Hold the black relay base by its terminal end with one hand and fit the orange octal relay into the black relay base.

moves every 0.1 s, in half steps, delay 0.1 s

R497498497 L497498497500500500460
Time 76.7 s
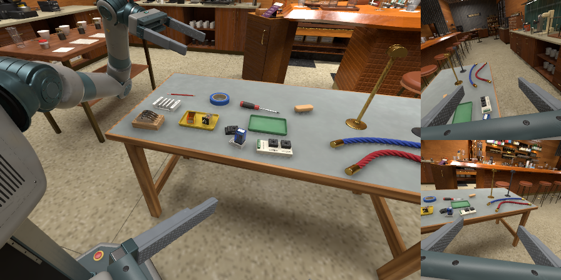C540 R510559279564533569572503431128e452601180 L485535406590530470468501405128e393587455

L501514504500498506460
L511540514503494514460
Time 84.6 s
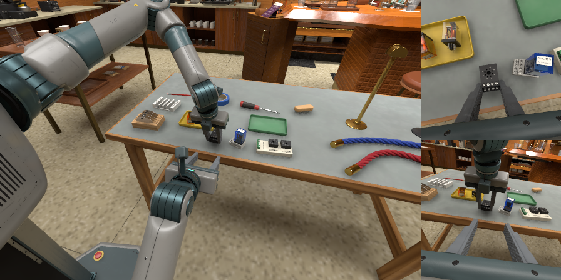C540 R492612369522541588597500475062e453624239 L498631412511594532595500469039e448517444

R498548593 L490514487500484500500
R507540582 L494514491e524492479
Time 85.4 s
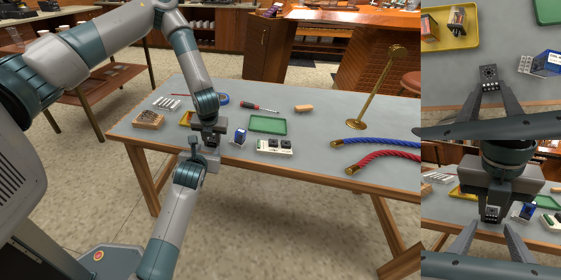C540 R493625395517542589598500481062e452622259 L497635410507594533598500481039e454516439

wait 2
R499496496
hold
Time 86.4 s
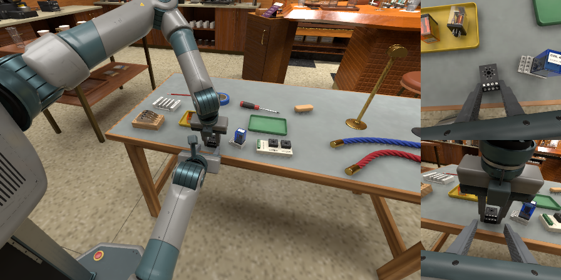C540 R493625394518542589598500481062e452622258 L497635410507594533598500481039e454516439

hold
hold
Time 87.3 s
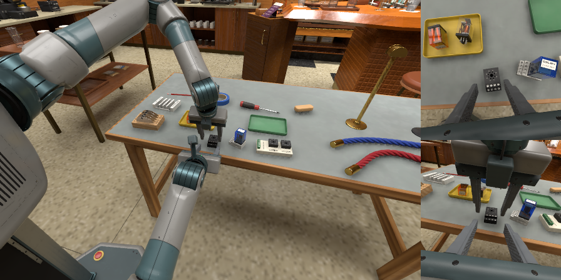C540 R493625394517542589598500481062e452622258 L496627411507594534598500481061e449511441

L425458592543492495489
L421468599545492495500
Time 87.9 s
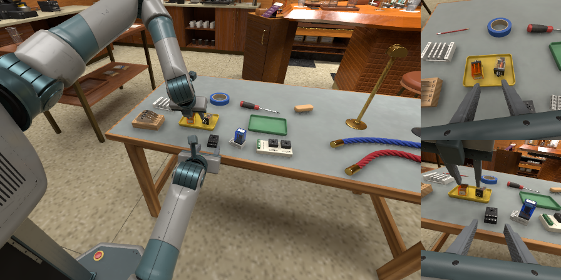C540 R493625394517542589598500481062e452622258 L478615436509575566599500487050e438509447

L462534550521496499500
L468542528e523534498
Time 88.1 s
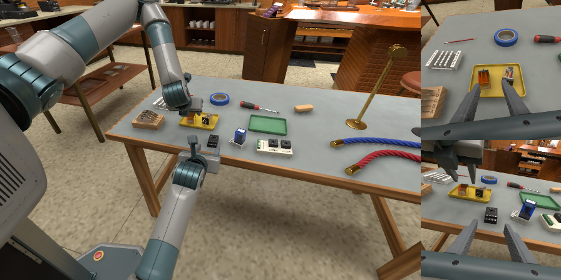C540 R493625394518542589598500481062e452622258 L474616443509568573599500488050e438512448

L479536512e520526497
L487520501
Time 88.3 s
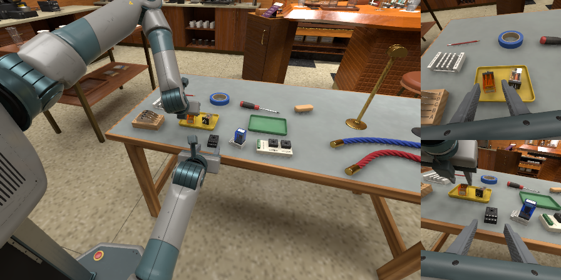C540 R493625394518542589598500481062e452622258 L472619446508565575599500489050e440515448

hold
L497500497
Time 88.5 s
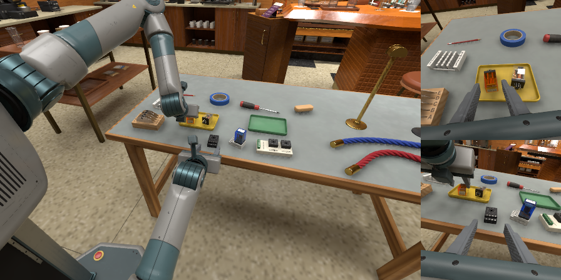C540 R494625394518542589598500481062e452622258 L470622447508564576599500489050e441517448

hold
hold
hold
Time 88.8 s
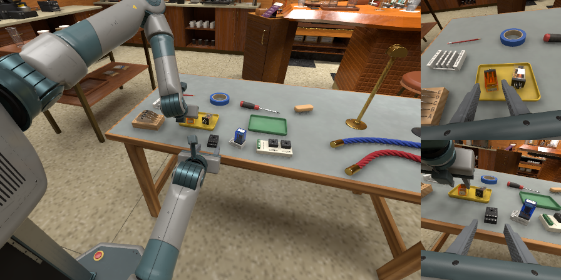C540 R493625394518542589598500481062e452622258 L470623447508564576599500489050e441517448

hold
Re523484489
Re540468481
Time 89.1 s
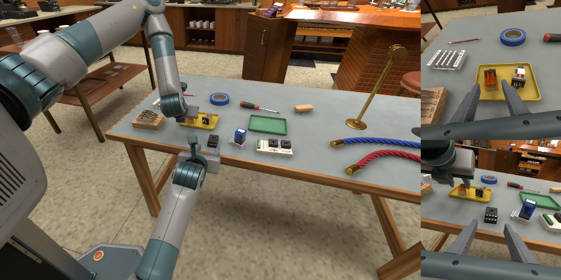C540 R493625394518542589598500481062e452622258 L470623447508564576599500489050e441517448

Re553456474
R499496499e551452475
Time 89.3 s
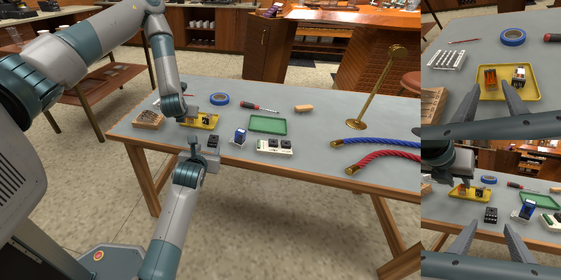C540 R494625394518542589598500480062e455620257 L470623447508564576599500489050e441517448

R499498501e547452482 L497500503
R503506520e534460506 L500514520
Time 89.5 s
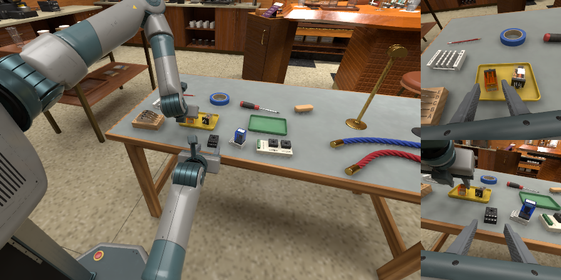C540 R494625394518542589598500480062e460616254 L470623447508564576599500489050e441517448

R505516540e522464531 L502530537
R509524558e512472553 L503542550
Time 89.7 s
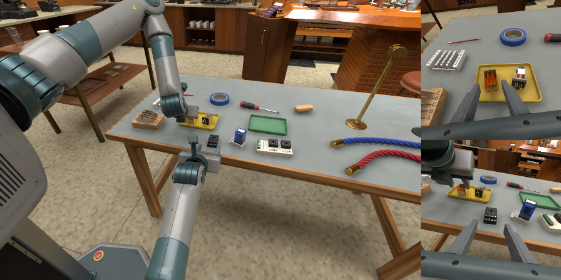C540 R494626396518542589598500480062e463612254 L470624448508564576599501489050e441517448

R512526561 L503540550
R510524557 L502532540500502497500
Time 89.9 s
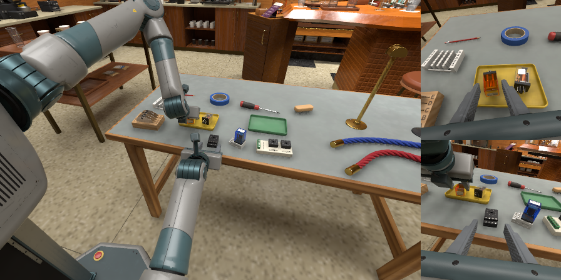C540 R495628402517542589598500481062e464610258 L471628453508564576599501489050e439519449

R508518545 L502522528e476526518
R505514534 L500512514e483520514
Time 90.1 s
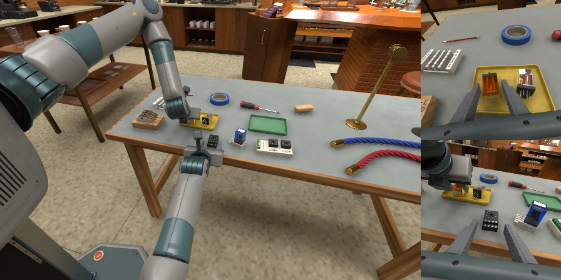C540 R496631407517542589598500481062e464608263 L471631457508564576599500489050e437522451

R505510526 L500504506500500500500
R501504516
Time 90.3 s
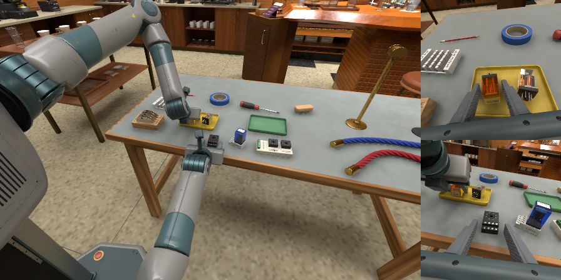C540 R497632410517542589598500481062e464607267 L471633458509564576599500489050e435524452

hold
hold
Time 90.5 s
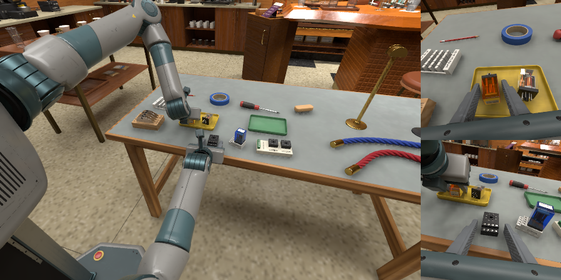C540 R497633411517542589598500481062e463607269 L471633458508564576599500489050e435524452

R496498499500500500485 L497496497500500500491
hold
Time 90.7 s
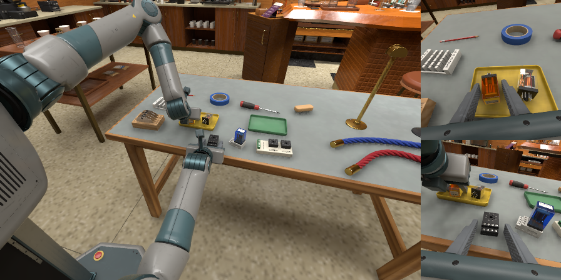C540 R497633411517542589598500481062e463607269 L471633458509564576599500489050e435524452

R499498499
hold
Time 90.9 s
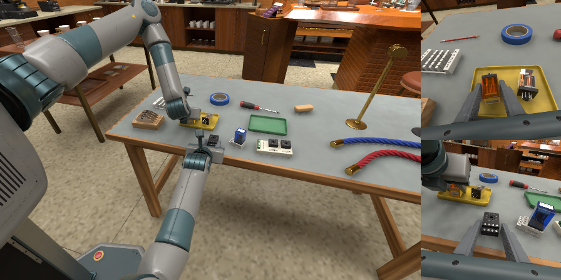C540 R497633411517542589598500481047e463607269 L471633458508564576599500489041e435524452

R499496499
hold
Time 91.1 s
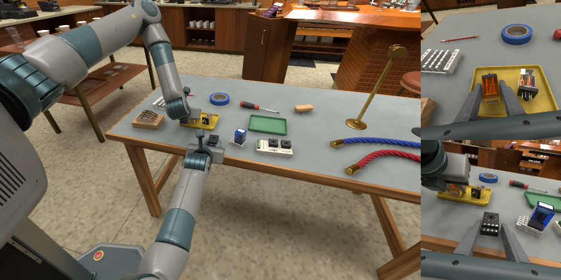C540 R497633411517542589598500481047e463607269 L471633458508564576599500489041e435524452

R496496499501500499460 L497498500500500500460
R497498497501500499460 L497498500500500500460
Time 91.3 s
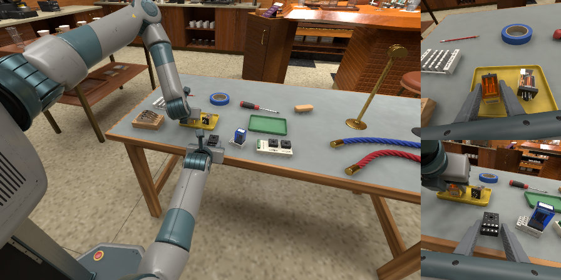C540 R497633411517542589598500481046e463607269 L471633458508564576599500489041e435524452

R497498497500500500460 L497498500500500500463
hold
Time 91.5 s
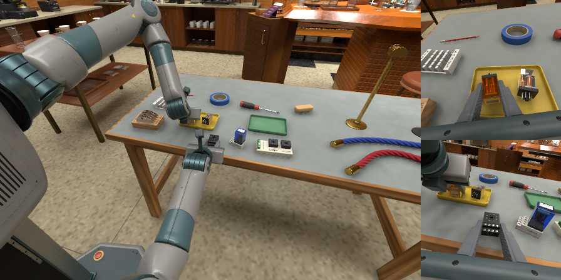C540 R497633411518542589598500481039e463607269 L471633458508565576599500489034e435524452

R499498499
hold
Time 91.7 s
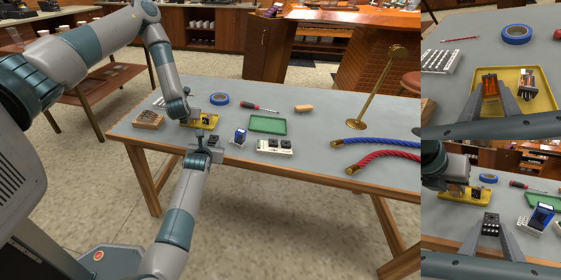C540 R497633411517542589598500481039e463607269 L471633458508565576599500489034e435524452

hold
hold
L499498499
R497498500
L499500499
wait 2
L500468497499502501500
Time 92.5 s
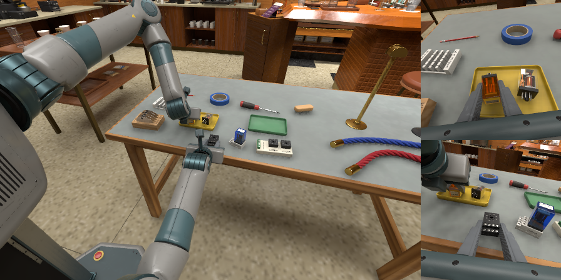C540 R497633412518542589598500481039e463607269 L471633458508564576599500489034e435524452

L502440493497504503500
L509420486491512511500e453436503
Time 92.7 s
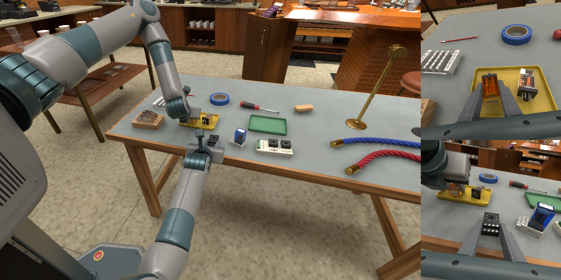C540 R497633412517542589598500481039e463607269 L471631458509565575599501488034e435524453

L513424476486518520500e466424491
L520440469481524527500
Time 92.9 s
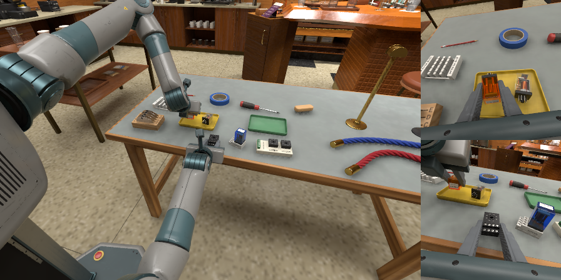C540 R497633412517542589598500481039e463607269 L472624457509568573599503484034e430519454

L522458465480526531500
L522474465480528531500
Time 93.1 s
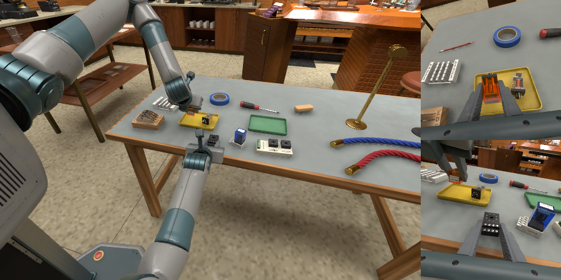C540 R497633412517542589598500481039e463607269 L474619454509573568597511476034e427511452

L522482468477528531500
L520486466477528531500
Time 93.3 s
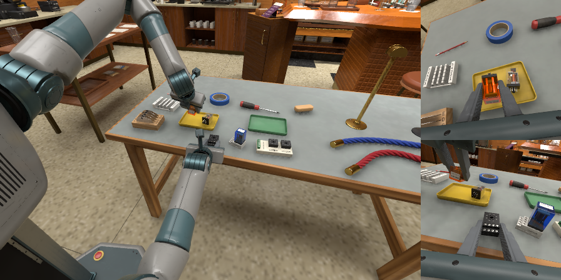C540 R497633412517542589598500481039e463607269 L476617452507576564594517470034e427506451

L520486466475528529500
L520488464477528528500e513470482
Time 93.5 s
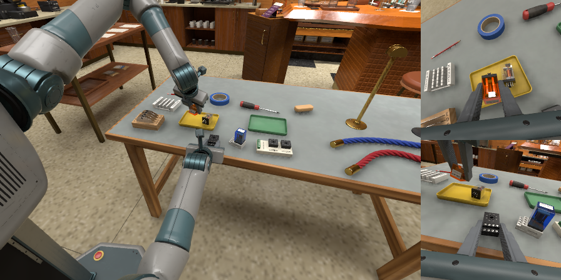C540 R497633412518542589598500481039e463607269 L478616449504582556588524458034e427503449

L522488465477528528500
L520490464477528531500
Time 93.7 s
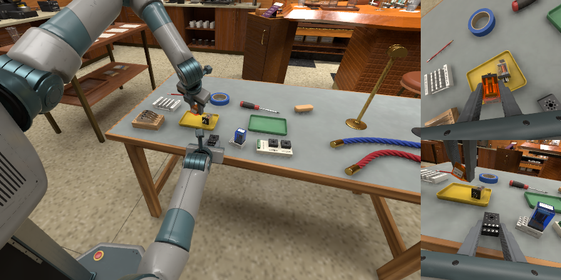C540 R497633412517542589598500481039e463607269 L480615446501587550581529449034e427500448

L519490465477528531500
L518492466477528531500
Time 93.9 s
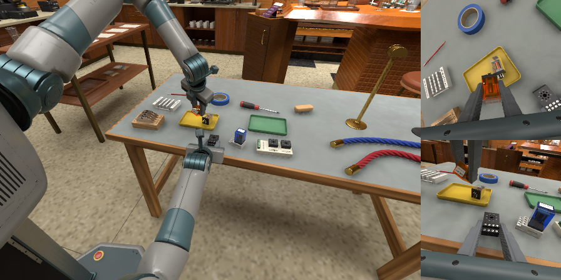C540 R497633412517542589598500481039e463607269 L482614443496590544574532440034e429498446

L518492466478528529500
L518494466477528528500
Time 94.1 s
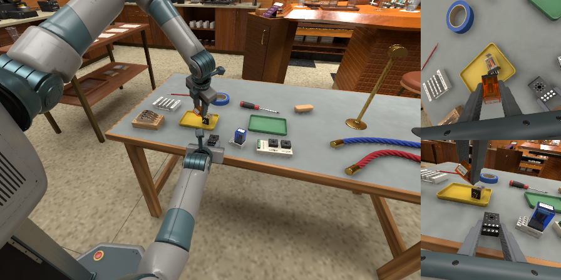C540 R497633412517542589598500481039e463607269 L484614440491592538565534432034e431497445

L519494465475528529500
L518494466477530531500
